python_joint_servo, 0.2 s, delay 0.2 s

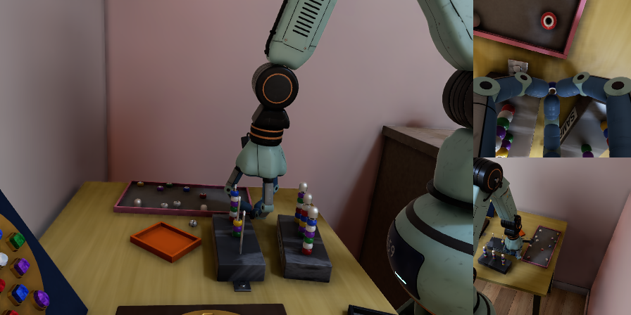R joints 2 22 133 -11 15 -165, 340 -24 851, 4 -5 -100, -99 11 -5, 10, tips 0 -13 132, 11 7 133, -11 6 132. Torso joints 271. Base. Camera 344 601 1150, 6 -95 -29, -99 -9 9
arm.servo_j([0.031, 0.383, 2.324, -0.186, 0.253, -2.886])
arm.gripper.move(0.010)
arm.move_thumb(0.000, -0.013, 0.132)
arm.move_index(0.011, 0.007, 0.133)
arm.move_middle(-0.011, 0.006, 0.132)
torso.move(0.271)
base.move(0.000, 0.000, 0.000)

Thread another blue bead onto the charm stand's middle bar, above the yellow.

arm.servo_j([0.006, 0.291, 2.313, -0.125, 0.361, -2.706])
arm.gripper.move(0.000)
arm.move_thumb(0.000, -0.012, 0.132)
arm.move_index(0.009, 0.005, 0.131)
arm.move_middle(-0.009, 0.005, 0.131)
